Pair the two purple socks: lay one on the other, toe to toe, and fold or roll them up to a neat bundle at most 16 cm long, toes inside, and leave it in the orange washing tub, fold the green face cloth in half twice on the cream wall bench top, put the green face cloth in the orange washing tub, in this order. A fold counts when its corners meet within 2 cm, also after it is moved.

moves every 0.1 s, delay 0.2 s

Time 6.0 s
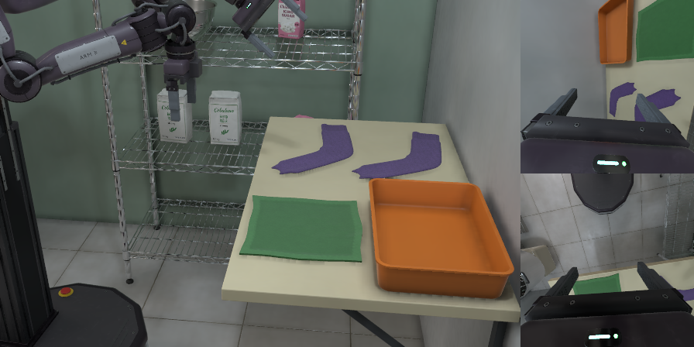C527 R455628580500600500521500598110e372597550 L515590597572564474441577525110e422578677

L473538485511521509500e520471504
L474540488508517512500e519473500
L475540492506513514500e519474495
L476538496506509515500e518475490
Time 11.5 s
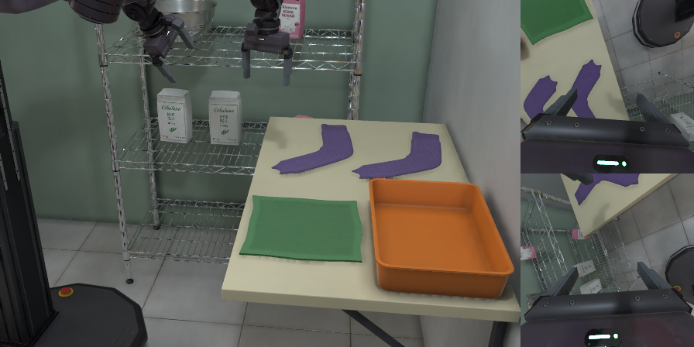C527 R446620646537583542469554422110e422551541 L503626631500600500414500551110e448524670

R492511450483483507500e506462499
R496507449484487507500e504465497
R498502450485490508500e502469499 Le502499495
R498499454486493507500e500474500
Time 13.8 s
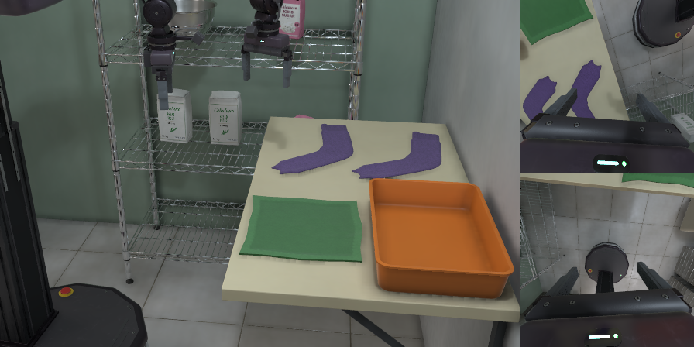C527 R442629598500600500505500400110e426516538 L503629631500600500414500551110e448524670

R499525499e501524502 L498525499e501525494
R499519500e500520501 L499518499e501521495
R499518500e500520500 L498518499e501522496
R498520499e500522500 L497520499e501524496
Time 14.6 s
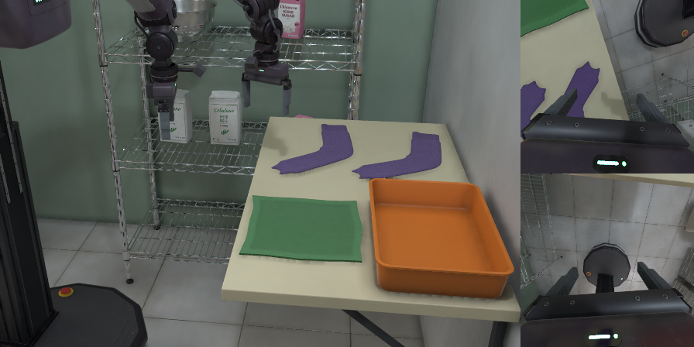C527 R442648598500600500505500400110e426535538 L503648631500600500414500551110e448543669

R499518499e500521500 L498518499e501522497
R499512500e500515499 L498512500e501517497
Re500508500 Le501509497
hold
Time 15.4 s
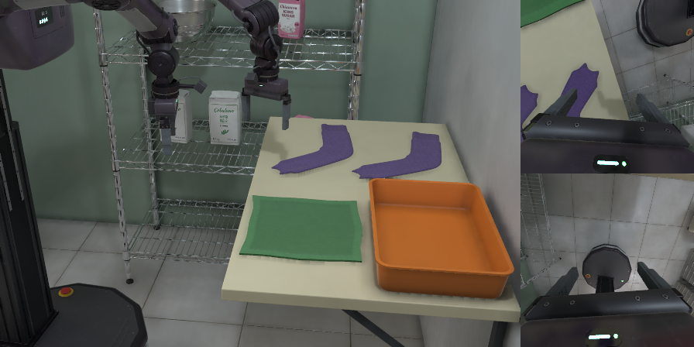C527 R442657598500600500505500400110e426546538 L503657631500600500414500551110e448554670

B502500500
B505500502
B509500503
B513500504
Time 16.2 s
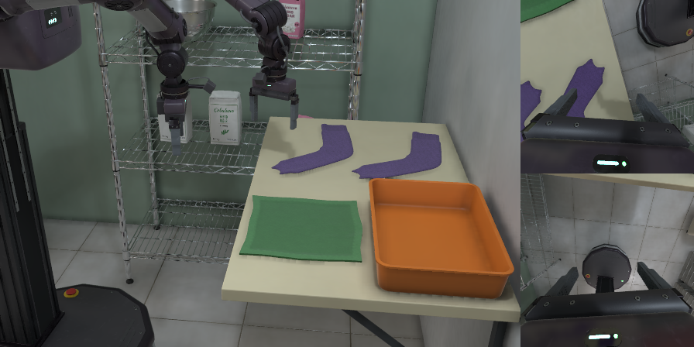C527 R448657598500600500507500400110e432547538 L509657632500600500413500550110e453554669

B530500509
B532500510
B535500511
B538500512
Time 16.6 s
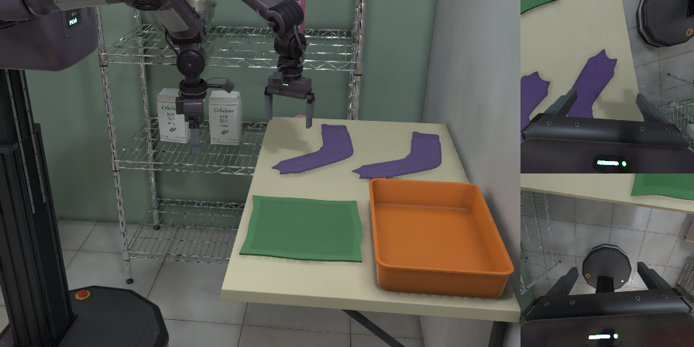C527 R460657598500600500509500400110e445547538 L521657634500600500412500548110e462554670

B541500513
B543500514
B544501514
B545501515
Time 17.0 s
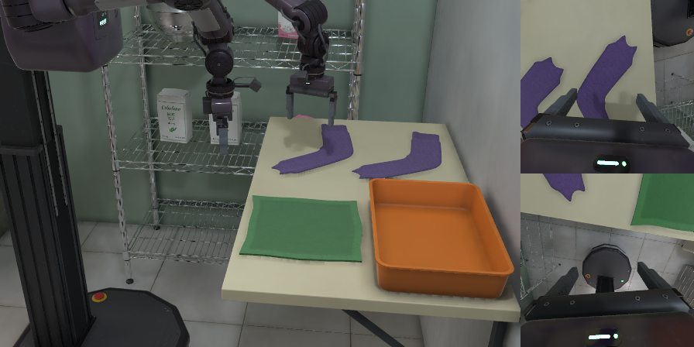C527 R477657599500600500513500401110e464547538 L536657637500600500410500544110e476554671

B547500515
B548500515
B548500515
B549500516
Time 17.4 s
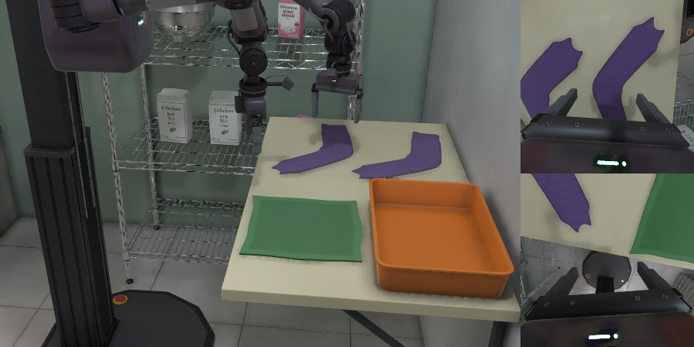C527 R497657601500600500518500402110e486547540 L554657642500600500408500540110e493554673

B549500516
B548501515
B548501515
B547500515
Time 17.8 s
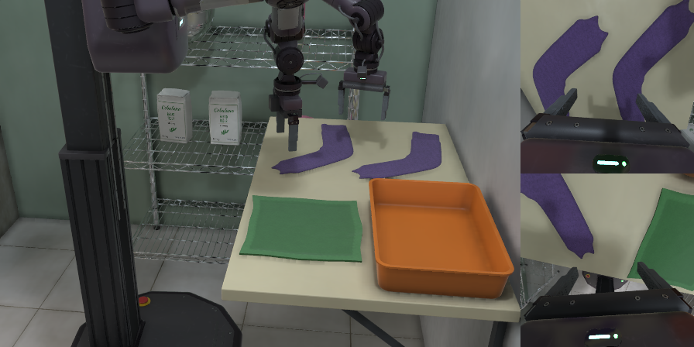C527 R519657604500600500522500403110e510546542 L574657648500600500407500536110e510554676

B546500515
B544500514
B543500514
B541500513
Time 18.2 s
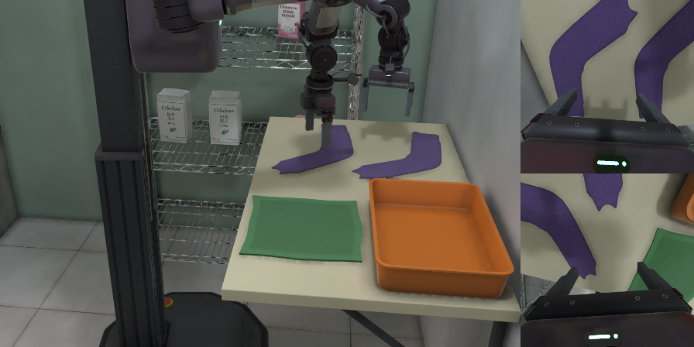C527 R539657608500600500527500404110e533546546 L592657654500600500405500531110e527554680

B538500512
B535500511
B533500511
B530501510
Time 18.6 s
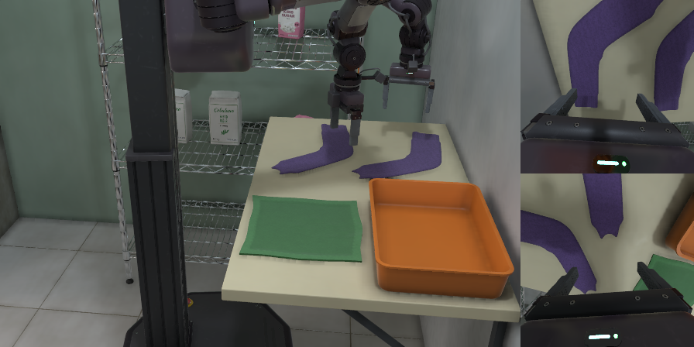C527 R556658612500600500531500405110e553546550 L607658660500600500404500528110e542554683

B527500509
B524500507
B521500506
B517500505
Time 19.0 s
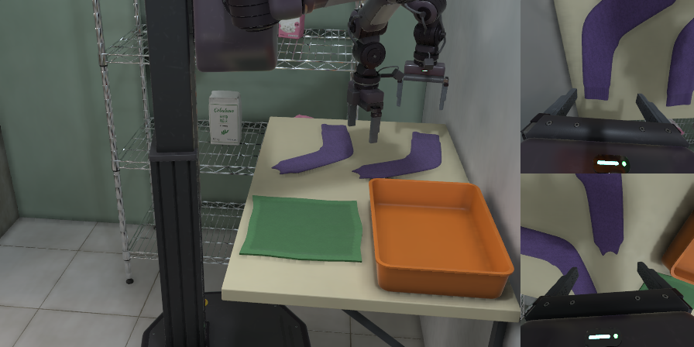C527 R568657616500600500533500406110e568546554 L618657666500600500403500525110e552554687

B513500505
B509500504
B506500502
hold
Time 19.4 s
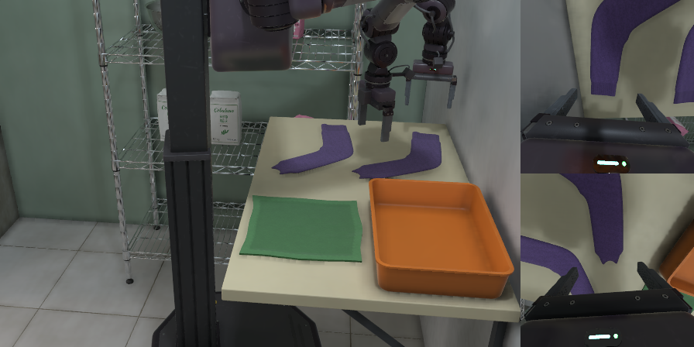C527 R575658618500600500535500406110e577546556 L623658668500600500403500523110e558554689

hold
hold
hold
hold
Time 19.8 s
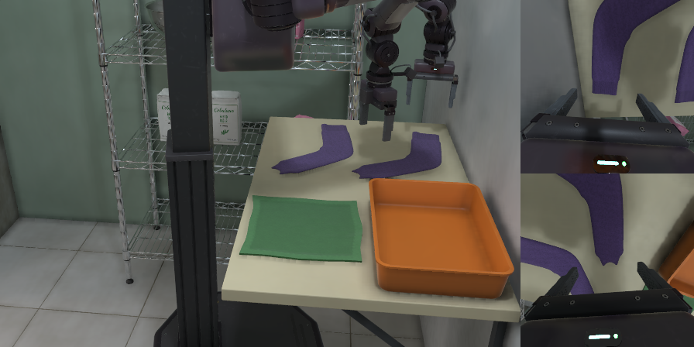C527 R575657618500600500535500406110e578546557 L624657669500600500403500523110e560554689

R500501499500500500460 L499501499500500500460
R500510498500500500460 L500510499500500500460
R501522498500500500460 L500521499500500500460
R503533498 L500533499
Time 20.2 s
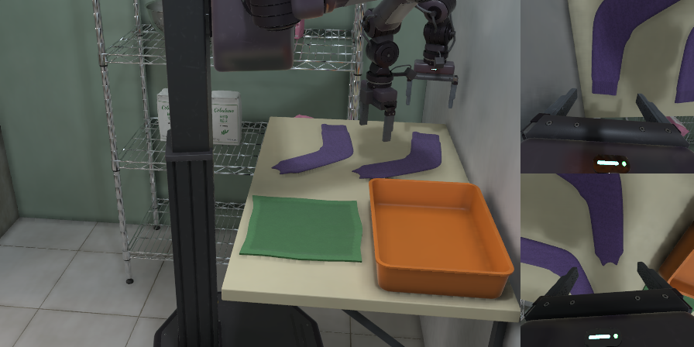C527 R575658618500600500535500406110e578547557 L624658669500600500403500523110e560554689

R503540498501499499500 L502540499
R503543498501499499460 L502543498500499499460
R502542498500500500461e496536504 L500542498500499499460
R500534498e496537499 L499534499
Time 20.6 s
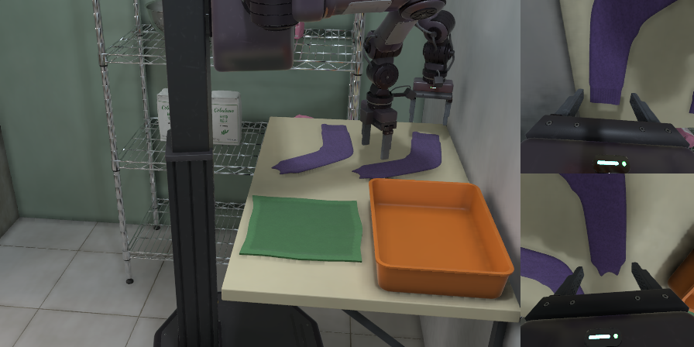C527 R577674618500600500536500407082e578556559 L625674669499600500403500523079e562563684

R499525498e496530497 L499524499
R499512498e497518498 L498511499
R499505499e498507499 L498504499
R499505499500500500500
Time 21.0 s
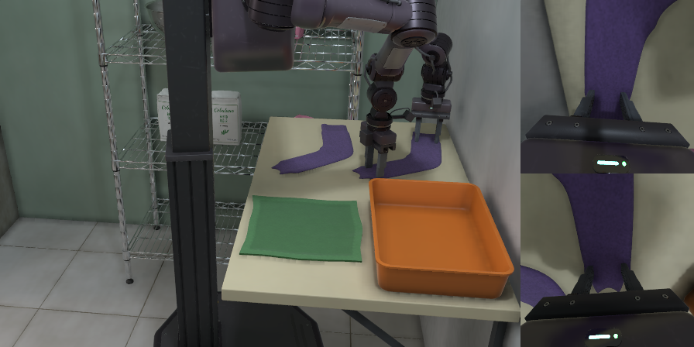C527 R577687618500600500536500407050e577570560 L626687668500600500402500522046e563575676

hold
hold
hold
hold
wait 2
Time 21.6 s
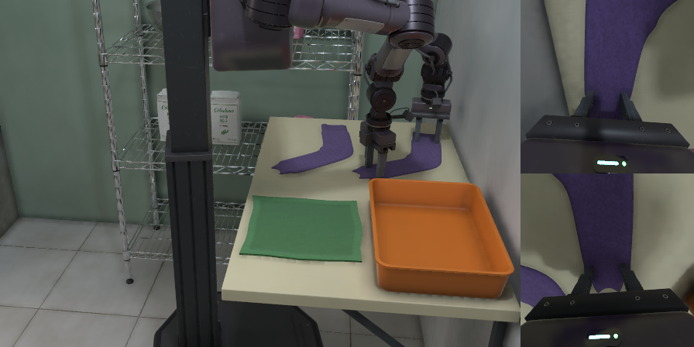C527 R577687618500600500536500407050e576571559 L626687668500600500402500522046e563575675

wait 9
R499504498500500500487 L497504499500500500488
R499503498 L497503499
R499502498500500500490e500504498 L497502499500500500490
Re500505498
R499502499500500500490 L498501500500500500490
R499502499500500500490 L498501500500500500490
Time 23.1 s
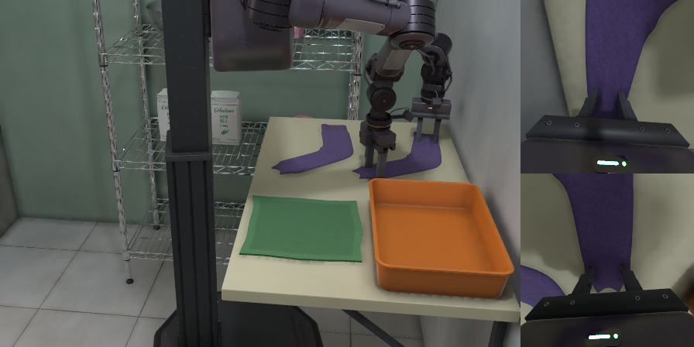C527 R578687618500600500536500407041e577571559 L626687668500600500402500522035e563575675

R499502499500500500490 L498502500500500500490
R499502498500499500490 L498501499500500500490
R499502498500499500490 L498501499500500500490
R499502498500500500490 L498502499500500500490
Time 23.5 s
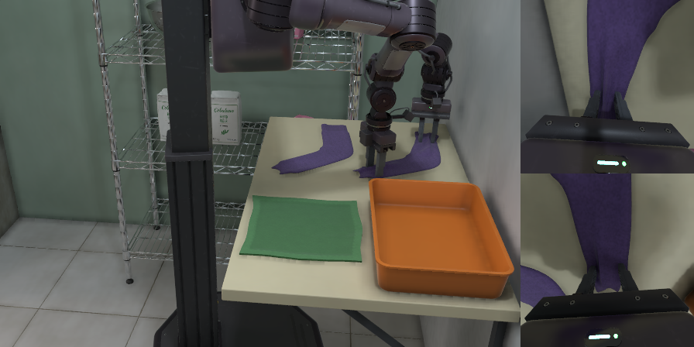C527 R578687618500600500536500407037e577572559 L626687668500600500402500522025e563575676

R499502499500500500490 L497502499500500500492
R499502499500500500490 L497501499500500500492
R499502499500500501490
hold
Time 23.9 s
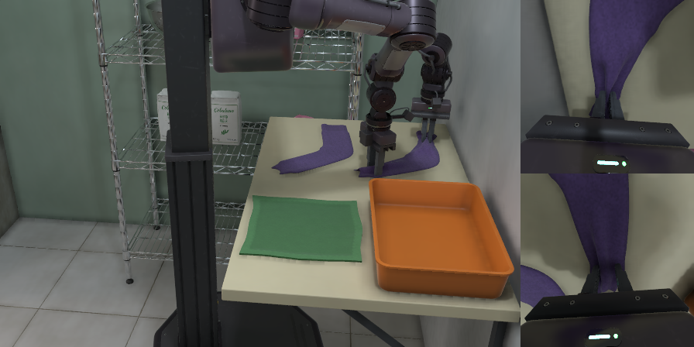C527 R578687618501600500536500407028e577572558 L626687668500600500402500522006e563575676

R499502498500500500500
R498502498500500500491
R498502498500500500491
R499502499500500500495
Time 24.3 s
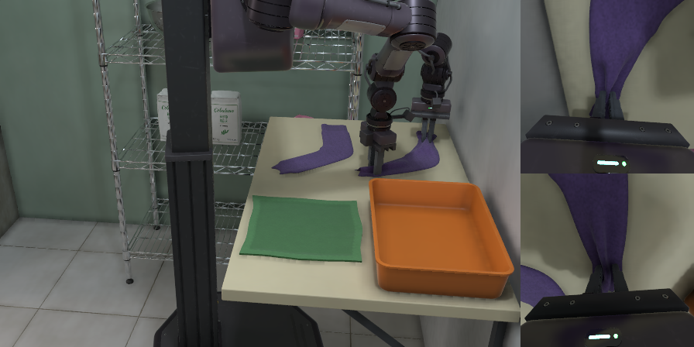C527 R578687618500600500536500407013e577572558 L626687668500600500402500522006e563575676

R499502499499500500495
hold
R499502498500500500500
hold
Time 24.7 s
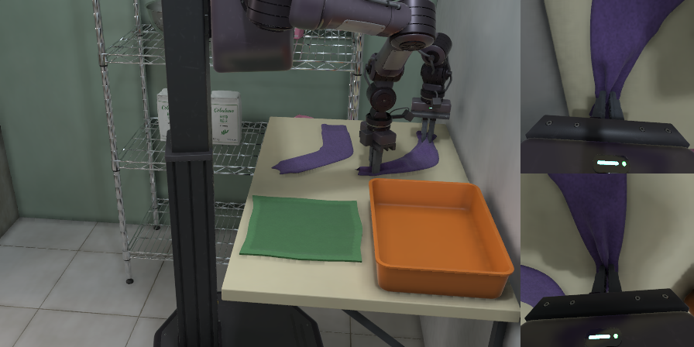C527 R578687618500600500536500407004e577572559 L626687668500600500402500522006e563575676

R499502498500500500490
R499501498 L498500500
R499493498 L497493500
R498484497 L496482500
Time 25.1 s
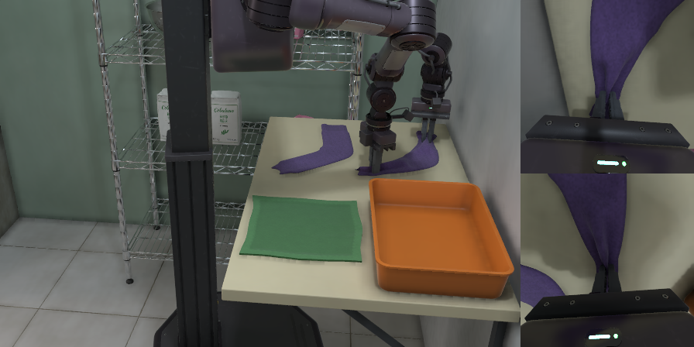C527 R578687618500600500536500407004e577572559 L626687668500600500402500522006e563575676

R498472497 L494470500501499500500
R497464496500498500500 L491462499500498500500
R496462493500495500500 L486460500500495500500e493473522
R495464490500494500500 L483464501500493500500e492475521
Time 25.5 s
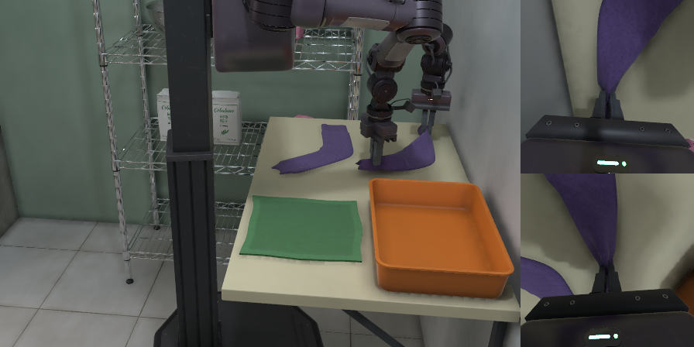C527 R578678617501600500537500407004e578568556 L624678669500600500402500521006e562569682

R496472491500494501500 L484473501500494500500
R497481492500494501500 L487482501500495500500
R498490495500496500500 L493491500500496501500
hold
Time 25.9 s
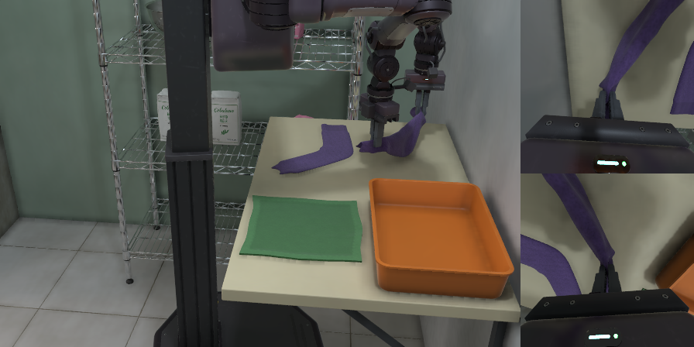C527 R576664614500600500545500411004e580557551 L618664669501600500401501512006e557558693

hold
hold
hold
hold
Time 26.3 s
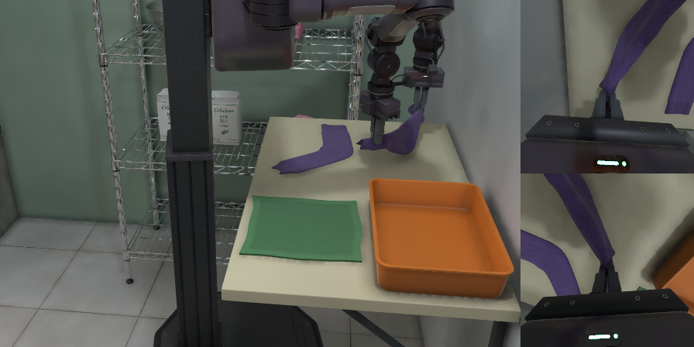C527 R576663613500600500547500412004e580555549 L617663669500600500400500510006e557557694

hold
L499499500
hold
hold
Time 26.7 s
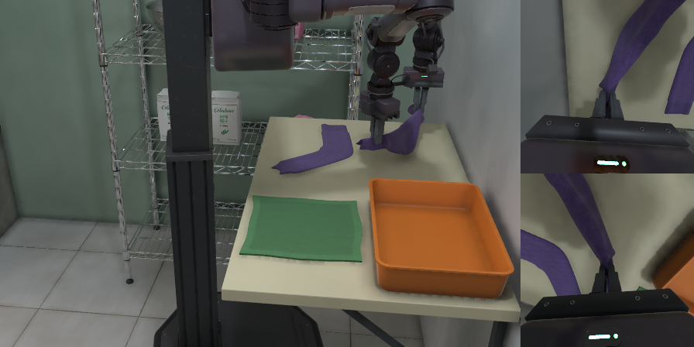C527 R576663613500600500547500412004e580555549 L617663669500600500400500510006e556557694

hold
hold
hold
B498500501
B489500503
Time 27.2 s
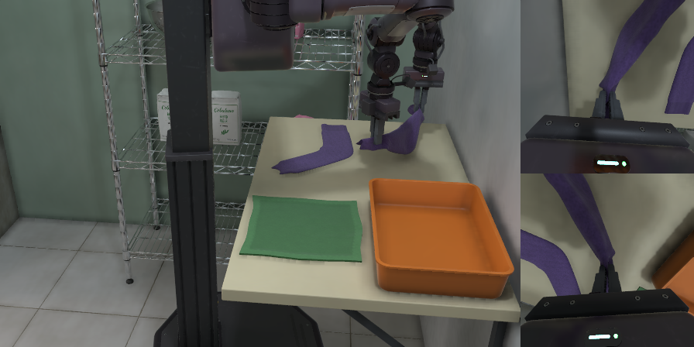C527 R576663613500600500547500412004e580555549 L617663670500600500400500510006e556557694

B474500508
L495497499 B459500512
B449500516
B445500517
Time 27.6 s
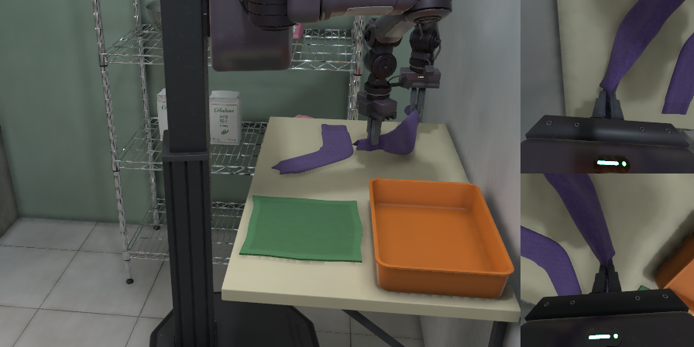C527 R572663613499600500548500412004e575555550 L613664671499600500400499509006e550557695

B448500516
B458500512
B471500509
B487500504
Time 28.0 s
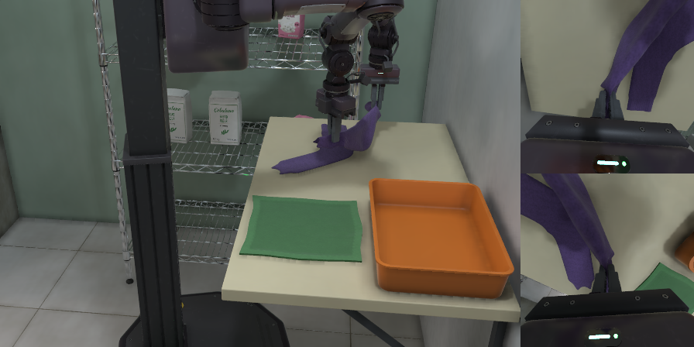C527 R545662615501600500552500415004e555555552 L583662674500600500400500504006e522557696

hold
hold
hold
hold
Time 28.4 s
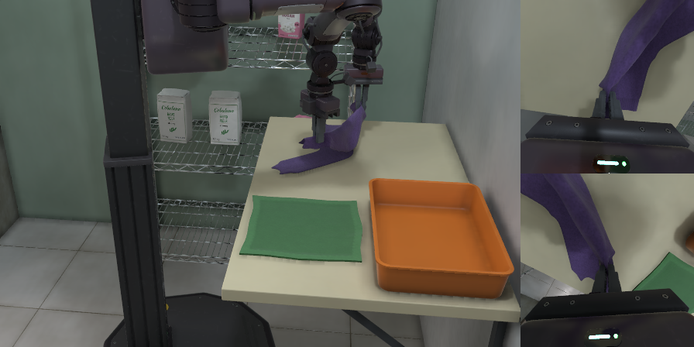C527 R538663615500600500553500415004e547555552 L575663675500600500400500502006e513558694

hold
hold
hold
hold
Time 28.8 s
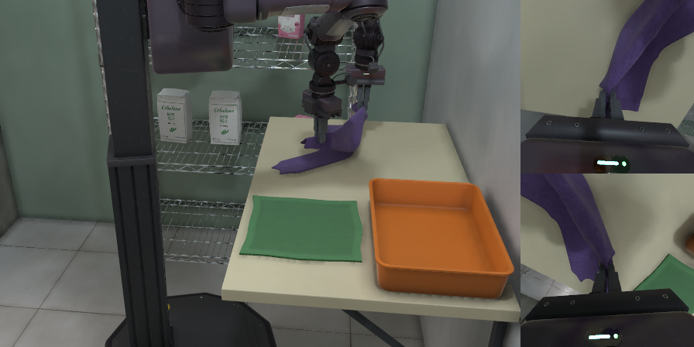C527 R539663616500600500554500416004e548555552 L576663675500600500400500502006e513557695

hold
hold
L498498499
hold
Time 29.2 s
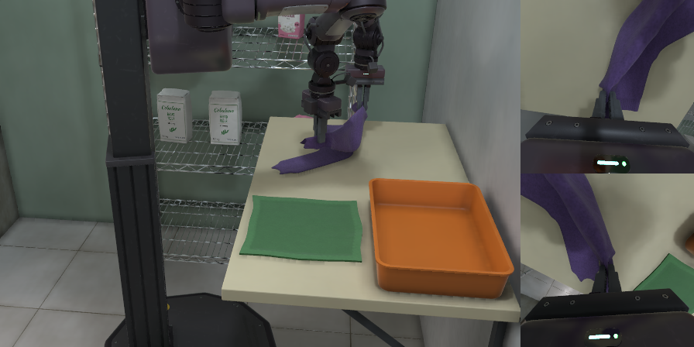C527 R539663615500600500553500416004e548555552 L576663675500600500400500502006e513557695

hold
hold
hold
R491506504 L490506504
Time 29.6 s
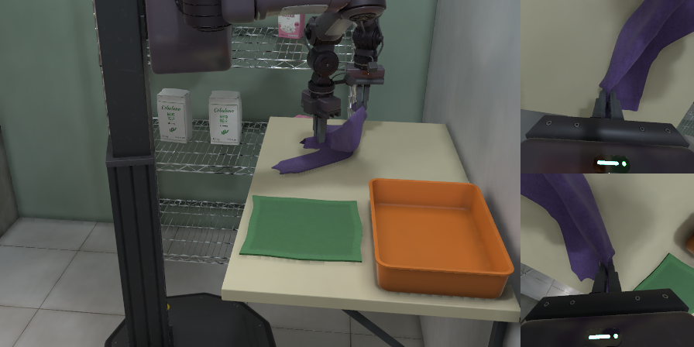C527 R539663615500600500554500416004e548555552 L576663675500600500400500502006e513557695

R482514510500499500500 L481514510
R475522515 L474522515
R472527517 L473527517
R473531516 L473530516
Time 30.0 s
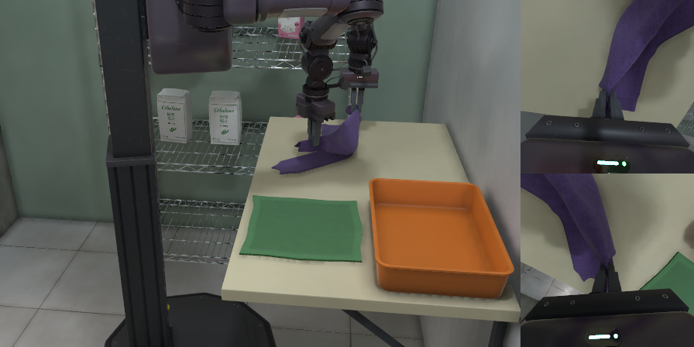C527 R534667618500600500554500416004e547558556 L571667678500600500400500502006e511558698

R476532513e488530519 L476531513
R484529507e490532509 L484529507
R493525502e492529501 L492524502
R499514499e495520497 L498514499
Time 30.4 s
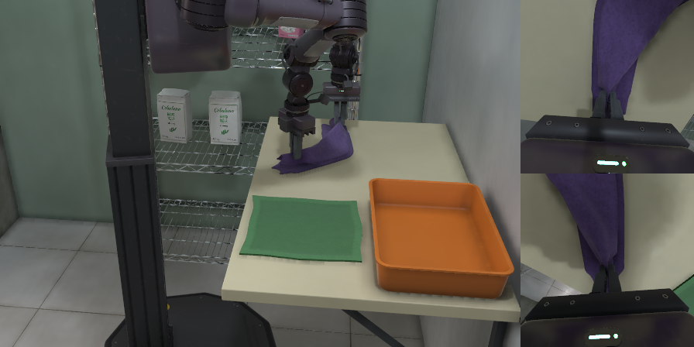C527 R523681626500600500554500416004e542569566 L560681685499600500400499502006e505564704

R500504498500501500513e498510497 L500504499500500499509
Re499505499
R499500499500500500530 L499500500500500500525
hold
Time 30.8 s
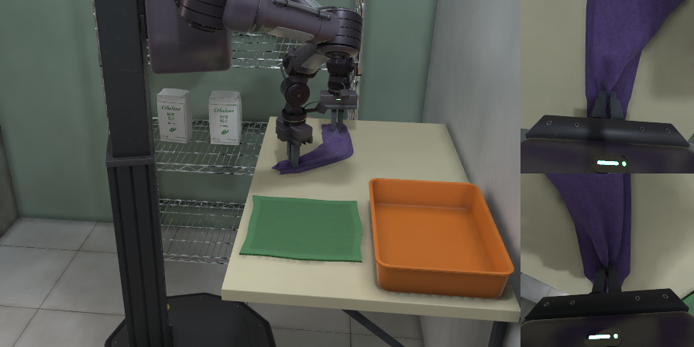C527 R522686626500600500553500416004e540578565 L559686685500600500400500502006e505568703

R500500499500499500537 L498500499501499500534
L498500499
hold
hold
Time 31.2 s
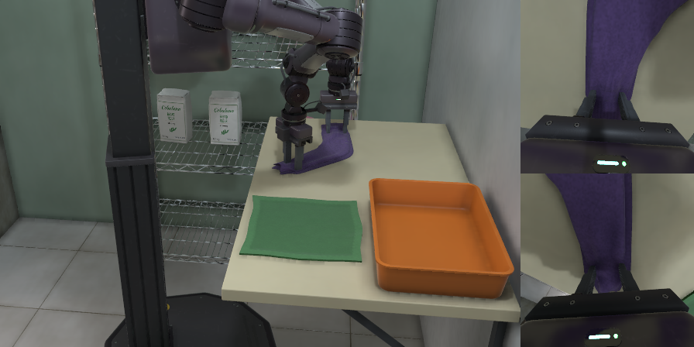C527 R522686626500600500554500416048e540579565 L559686685500600500400500501045e505568703

R499489498 L498490499
R500475498500501500500 L498478498
R502462494500505500500 L496467493500498500500
R505456487500512500500 L491462486500496500500e494480508
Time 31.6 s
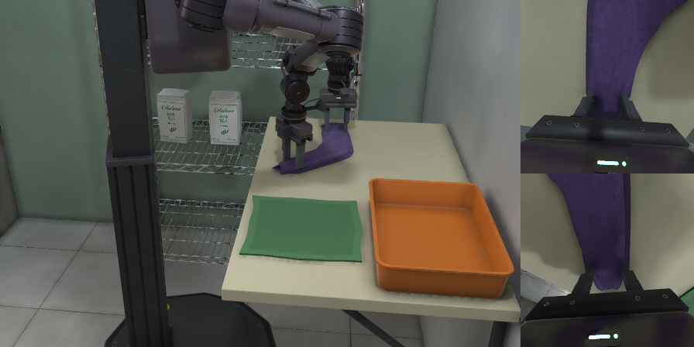C527 R522683626500600500554500416050e540578565 L559683685500600500400500501046e504567703

R511464477500523500500 L484468475500493500500
R516476468500533500497 L478479465500491500503
R519485464500537500500e509487464 L475487460500490501500
R520488464500537500500e507484465 L476490460500489501504
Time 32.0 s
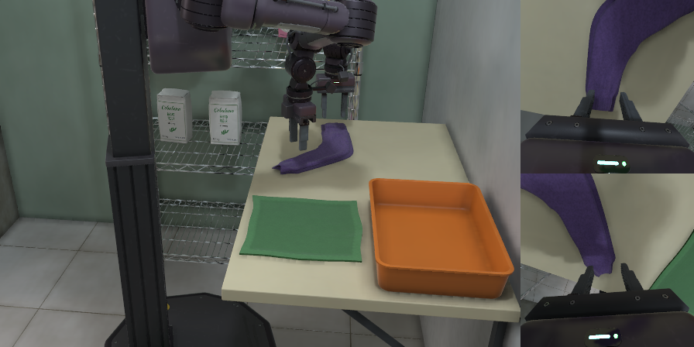C527 R526667619500600500531500405050e545570556 L554670677501600500400501493046e500559708

R519488465500537500500e504490462 L475493461500489500500
R518488465500538500500e501494461 L474494461500489500505
R518488464500538500500e500485463 L475495460499488500500
R519489464500537500500e497487465 L475497460500488500500
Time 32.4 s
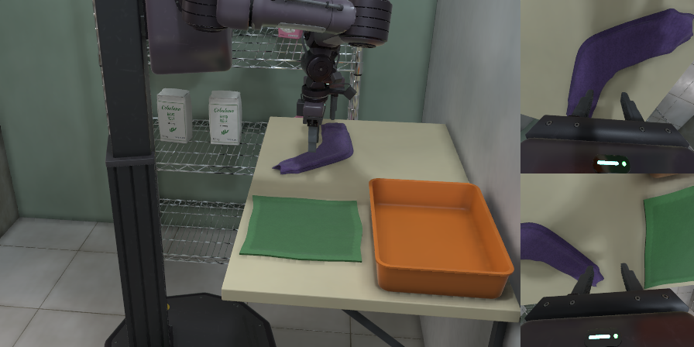C527 R535662603500600500474500403050e549565539 L543666660500600501403500477051e500559708

R518489465500537501500e494494463 L475498460500489501500
R518489465500537501500e492496464 L476498459500489500500
R518489465499536500500e492490468 L475499461500489500503
R517489467499534500500e492484473 L476499464500490500500
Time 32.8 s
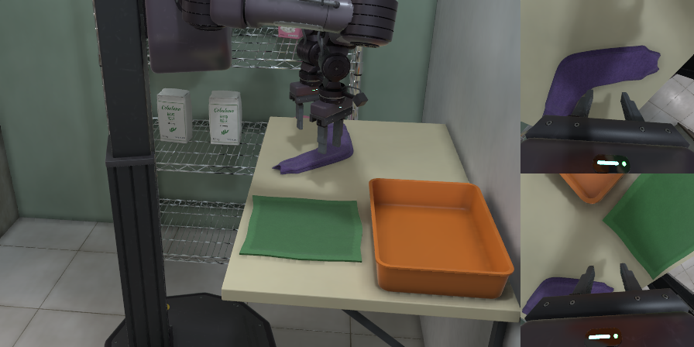C527 R543657588500600501426500433047e547561522 L533665643500600500408500460051e505562703

R513491474500528500497e492490478 L481499471500491500500
R509494482500520500500e494495484 L486499479500493500500
R505497490500511500500e497499493 L492499489
Re500501499
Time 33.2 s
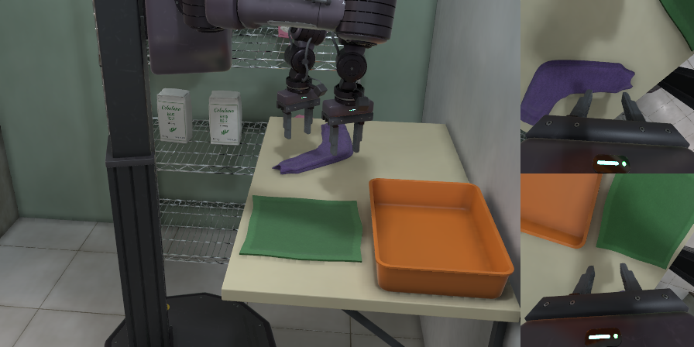C527 R550653575500600500403500474047e543556509 L524664628500600501415501447054e512566695

L499500501
R499499501
hold
hold
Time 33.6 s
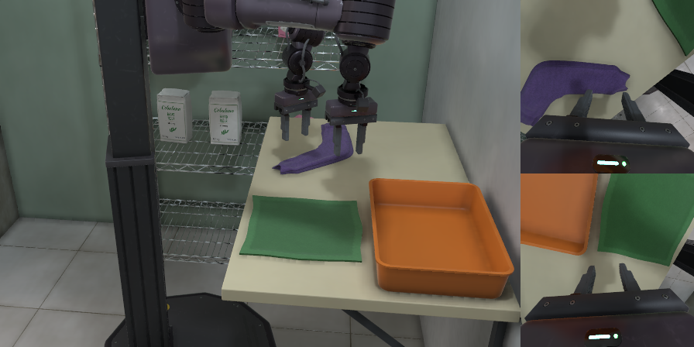C527 R552652574500600500402500480044e542556506 L523664627500600500416501446054e513567693

hold
hold
hold
R499499502 L500500501
hold
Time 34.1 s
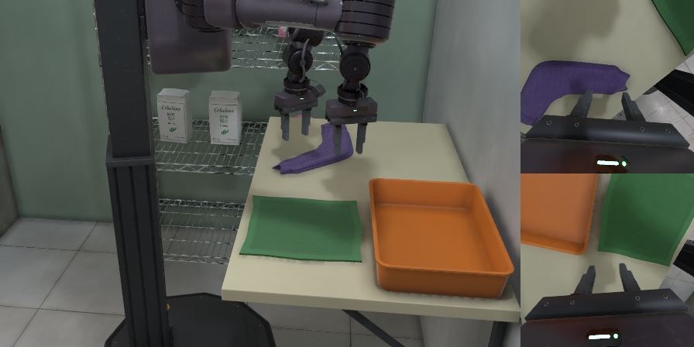C527 R552652574500600500402500480044e542556506 L523664627500600500416500446054e513567693

hold
hold
L496511499500499500500
L493524497500498500500
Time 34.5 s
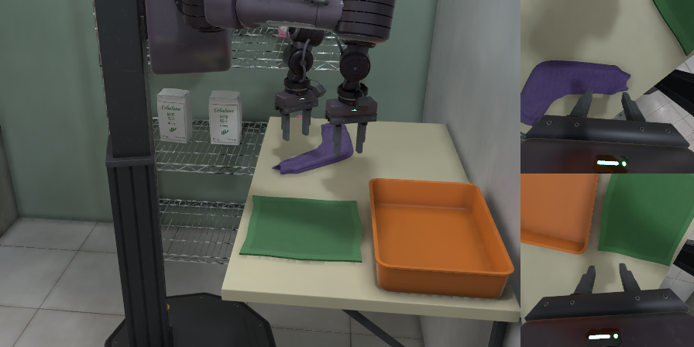C527 R552652574500600500402500480044e542556506 L524665627500600500416500446054e513567693

L491535496500498500500
L491541497500498500500e500521491
L494537498
L498527499
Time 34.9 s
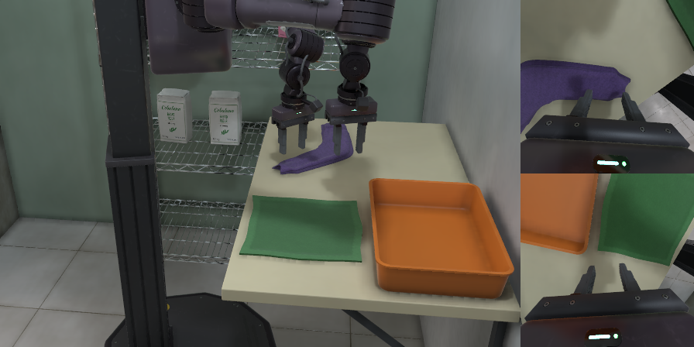C527 R552652574500600500402500480044e542556506 L521677626500600501417500444054e513573692

L499514500
L499504500499500500490
L500501501499500500490
L501501502500500500490
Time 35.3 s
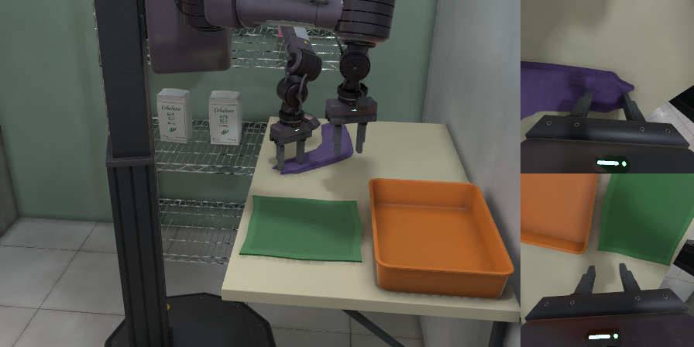C527 R552652574500600500402500480044e543555507 L520686625500600501418500443054e513579689

L503501503
L505501504
L505501505500500500490
L506501505500500500490
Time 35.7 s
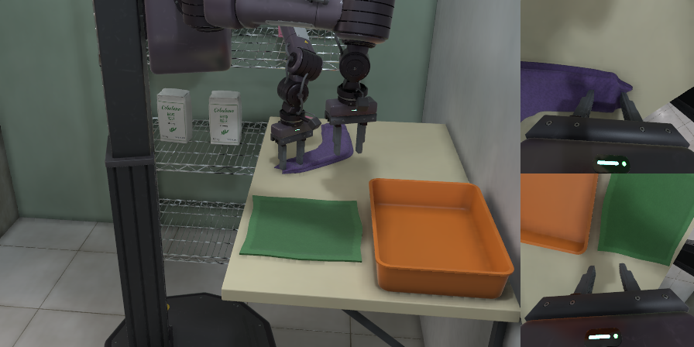C527 R552652574500600500402500480044e543556507 L521686626500600500418500443044e513579689

L505501505500500500490
L505501505500499500490
L504501504500499500490
L503501504500499500490
